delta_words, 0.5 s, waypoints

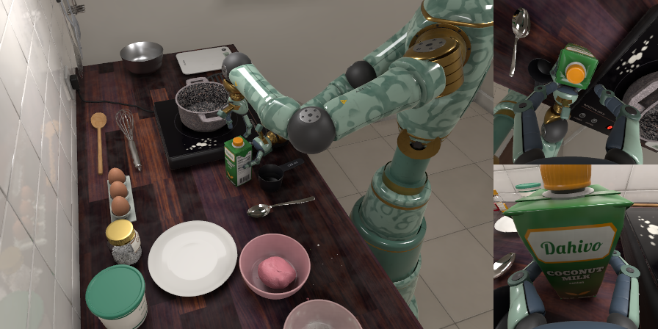R -19 706 782, -81 24 -53, -55 0 84, 48, tips 0 -31 96, 0 28 97. L -21 606 780, 0 100 0, -75 0 66, 40, tips 0 26 96, 0 -25 97. Camera 773, 0 68 73, 100 0 0

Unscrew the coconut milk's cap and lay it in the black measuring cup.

R up 1 close 15t500523495i500466488 L down 31 away 1 close 19t500491500i500511500
